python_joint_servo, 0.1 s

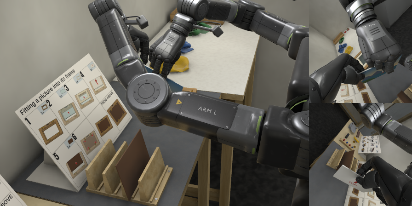R joints 97 40 -73 110 94 -65 -16, 442 -48 285, 31 0 -95, 12 99 4, 0, tips 15 39 124, 24 51 126, 5 52 125, -10 40 59, -21 39 54. L joints 94 2 -56 51 98 -93 -45, 522 -60 311, 0 0 -100, 13 99 0, 0, tips 14 -39 125, 23 -55 126, 7 -54 125, -10 -43 56, -22 -42 51. Torso joints 323. Base. Camera 40 801 754, 39 -77 -51, -90 -42 -6
right.servo_j([1.694, 0.707, -1.277, 1.928, 1.638, -1.142, -0.273])
right.gripper.move(0.000)
right.move_thumb(0.015, 0.039, 0.124)
right.move_index(0.024, 0.051, 0.126)
right.move_middle(0.005, 0.052, 0.125)
right.move_ring(-0.010, 0.040, 0.059)
right.move_little(-0.021, 0.039, 0.054)
left.servo_j([1.642, 0.037, -0.969, 0.891, 1.706, -1.631, -0.785])
left.gripper.move(0.000)
left.move_thumb(0.014, -0.039, 0.125)
left.move_index(0.023, -0.055, 0.126)
left.move_middle(0.007, -0.054, 0.125)
left.move_ring(-0.010, -0.043, 0.056)
left.move_little(-0.022, -0.042, 0.051)
torso.move(0.323)
base.move(0.000, 0.000, 0.000)

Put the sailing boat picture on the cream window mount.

right.move_thumb(0.017, 0.055, 0.118)
right.move_index(0.021, 0.041, 0.122)
right.move_middle(0.005, 0.047, 0.122)
right.move_ring(-0.010, 0.040, 0.057)
right.move_little(-0.021, 0.040, 0.052)
left.gripper.move(0.003)
left.move_thumb(0.014, -0.038, 0.125)
left.move_index(0.023, -0.057, 0.126)
left.move_middle(0.007, -0.057, 0.125)
